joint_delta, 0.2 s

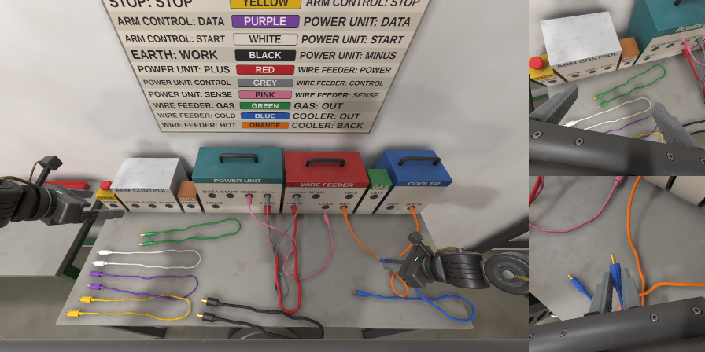R joints 3 70 -46 109 -27 -15 50, 359 -386 93, 34 36 -87, 72 -69 0, 14. L joints 3 76 -4 127 -62 -15 91, 440 415 315, 50 -28 -82, -48 -88 0, 110. Torso joints 931. Base. Head 0 51. Camera 126 0 821, 62 0 -78, 0 -100 0

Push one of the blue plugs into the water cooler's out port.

R514486518470499479570486 L501500499500500500500500 B500500500 E500500
